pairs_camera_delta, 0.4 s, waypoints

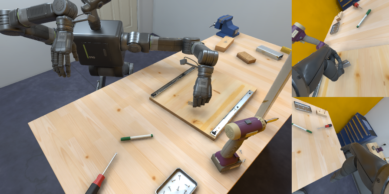R -307 -129 804, -1 74 67, -7 67 -74, 96, tips 15 -12 123, 21 106 124, 4 106 125, -13 107 122, -28 104 102. L 225 40 890, -3 78 63, 24 -61 76, 0, tips 18 -38 106, 19 -50 108, 7 -45 63, -10 -41 57, -22 -41 51. Camera 674, 1 -74 -67

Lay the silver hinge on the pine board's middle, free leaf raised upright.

R: position x=+0 y=+0 z=+0 rotation rx=-0.1 ry=+0.0 rz=+0.0 | L: position x=+20 y=-24 z=+22 rotation rx=-0.4 ry=+12.7 rz=+11.5 thumb thumb_x=+2 thumb_y=-7 thumb_z=-4 index index_x=+1 index_y=+8 index_z=-5 middle middle_x=+0 middle_y=+0 middle_z=-1 ring ring_x=+0 ring_y=+0 ring_z=+0 little little_x=+0 little_y=-1 little_z=-1
